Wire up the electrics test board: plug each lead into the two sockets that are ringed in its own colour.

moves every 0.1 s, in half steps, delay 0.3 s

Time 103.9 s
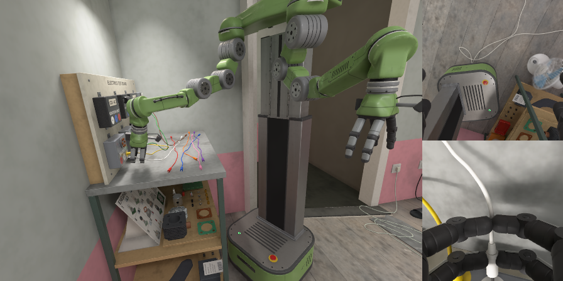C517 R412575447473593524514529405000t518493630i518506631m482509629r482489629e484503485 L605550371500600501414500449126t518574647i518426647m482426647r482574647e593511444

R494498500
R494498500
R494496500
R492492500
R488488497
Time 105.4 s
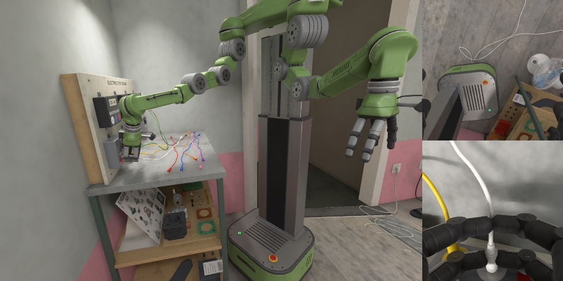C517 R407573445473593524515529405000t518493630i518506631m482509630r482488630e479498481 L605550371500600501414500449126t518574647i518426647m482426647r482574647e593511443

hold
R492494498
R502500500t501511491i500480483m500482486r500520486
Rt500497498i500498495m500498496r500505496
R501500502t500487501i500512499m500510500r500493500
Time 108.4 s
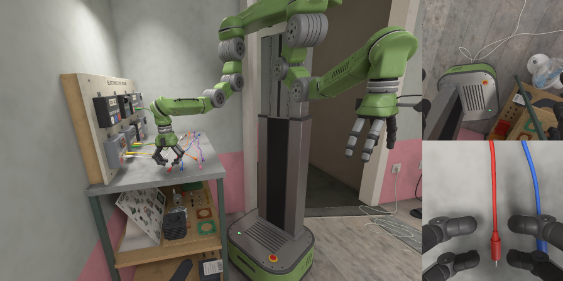C517 R447585445500600500600500491026t518479631i518521631m482521631r482479631e502518499 L605550371500600501414500449126t518574647i518426647m482426647r482574647e593512443

hold
hold
Rt500504500i500495500m500495500r500505500
R501502504
Rt500504500i500495500m500495500r500505500
Rt500503500i500495500m500495500r500505500
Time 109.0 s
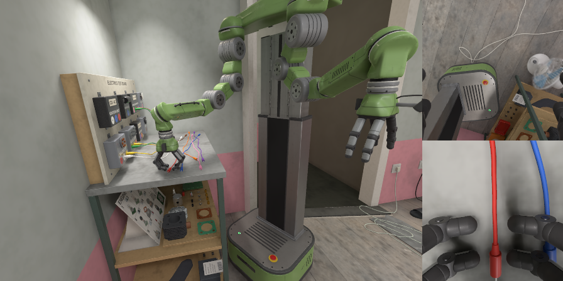C517 R448589445500600500600500492024t518480630i518520630m482519630r482481630e502519499 L605550371500600501414500449126t518574647i518426647m482426647r482574647e593512443

Ri500495500m500495500r500505500
Rt500503500i500495500m500495500r500505500
Rt500503500i500496500m500500501r500502500
Rt500504500i500496500m500501500r500499500
Rt500504500i500496500
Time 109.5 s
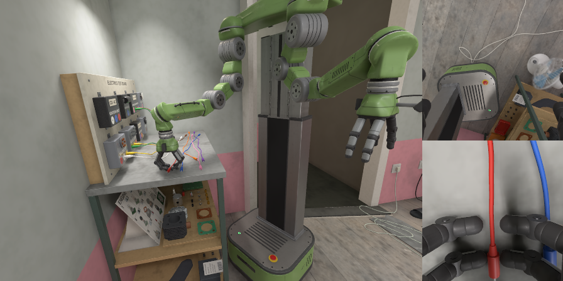C517 R448589445500600500600500492012t518485630i518513630m482513630r482487630e502519500 L605550371500600501414500449126t518574647i518426647m482426647r482574647e593512443

Rt500504500i500496500
Rt500504500i500496500
Ri500496500
Rt500504500i500495500
hold
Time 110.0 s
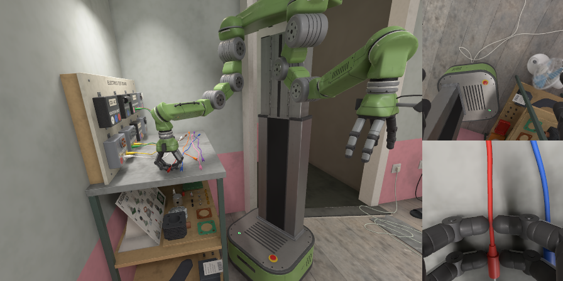C517 R448589445500600500600500492000t518491630i518507630m482513630r482487630e502519500 L605550371500600501414500449126t518574647i518426647m482426647r482574647e593512443

Rt500503498i500494497m500495498r500505498
Rt500510492i500483488m500484490r500516490
R501498502t500517486i500475479m500475482r500525482
R501490502t500518486i500473477m500474481r500526481
R500478502
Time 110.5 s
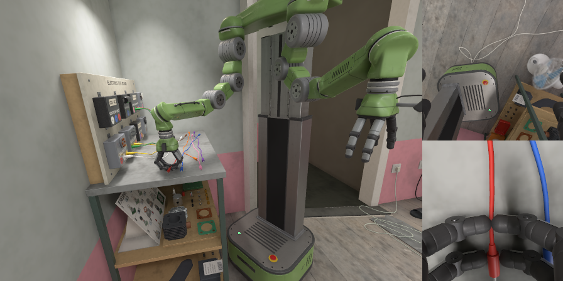C517 R448588445500600500600500492000t518492631i518507631m482512630r482488630e502519499 L605550371500600501414500449126t518574647i518426647m482426647r482574647e593512443

R501466502
R501456502i500475479
R500454502r500526481
R500472502
R500490502
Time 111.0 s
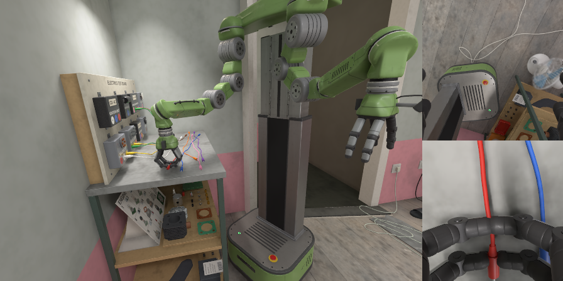C517 R448583445500600500600500492000t518495629i518503629m482510629r482489629e502518500 L605550371500600501414500449126t518574647i518426647m482426647r482574647e593512443

Rt501516487
Rm500474481
Rt500517487
hold
R501498502 L501500502
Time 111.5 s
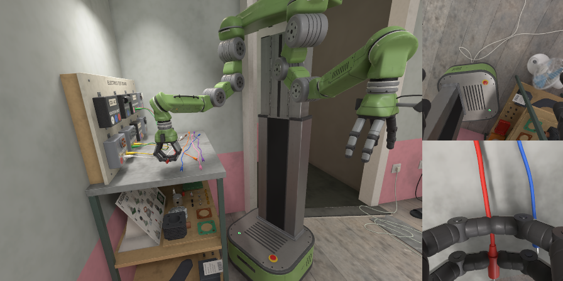C517 R447578445500600500600500492000t519494630i518504630m482510629r482490629e502516500 L605550371500600501414500449126t518574647i518426647m482426647r482574647e593512443

R501496502e499506498 L501504502
Re499512498 L501510502
Re499516498 L500518502e500518500
Re499518498 L500526502e500526500
Re499520498 L501532502e500532500
Re497518497 L501534502e499536498
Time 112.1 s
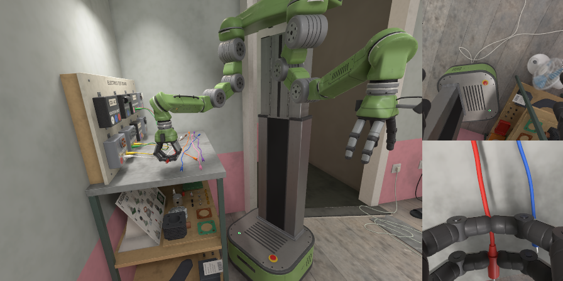C517 R448578445500600500600500492000t518494630i518504630m482510629r482489629e502519500 L605553371500600501414500449126t518574647i518426647m482426647r482574647e593514443

Re497516497 L501536502e498538500
Re497518495 L501536502e498536500
Re497518495 L501532502e498532500
Re497516495 L500528502e498528500
Re497512495 L500522502e498524500
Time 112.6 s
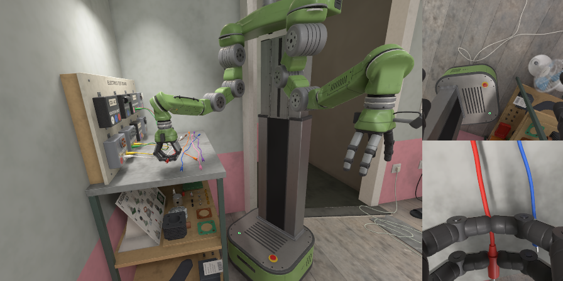C517 R448578445500600500600500492000t518494630i518504630m482510629r482489629e502524500 L605562371500600501414500449126t518574647i518426647m482426647r482574647e593524443

Re497510495 L501518502e499520498
R501502502e497508497 L501516502e499518498
Re497506497 L501512502e498514500
Re499506498 L501508502e498508500
Re499504498 Le499504498
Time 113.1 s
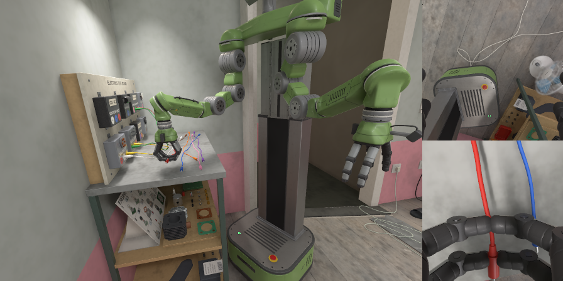C517 R448578445500600500600500492000t518494630i518504630m482510629r482489629e501527499 L605569371500600501414500449126t518574647i518426647m482426647r482574647e593530443

hold
Re499500498 Le499502498
Re499502498 L500498502e499502498
hold
R496496501500506502500
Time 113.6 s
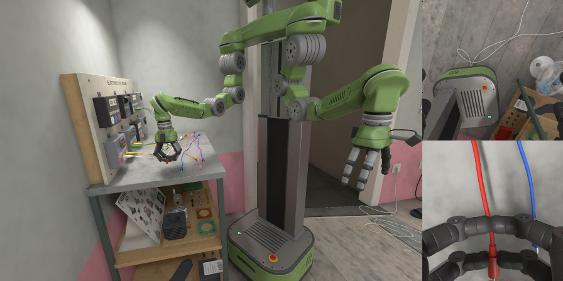C517 R448578445500600500600500492000t518494630i518504630m482510629r482489629e501528499 L605570371500600501414500449126t518574647i518426647m482426647r482574647e593532443

R488488499500520506500
R480482499501532511500
R474478497500542515500
R472476495500548516500
R471476493500550516500
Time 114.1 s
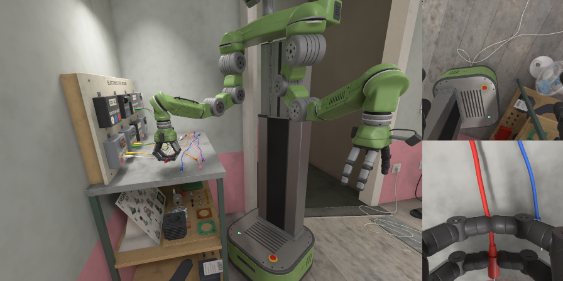C517 R445576445496600501598504478000t518494630i518504630m482510629r482489629e501528498 L605570371500600501414500449126t518574647i518426647m482426647r482574647e593532443

R469478494502550517500
R467482494500550516500
R467490492500550516500
R465498491500550516500
R463506491500550516500
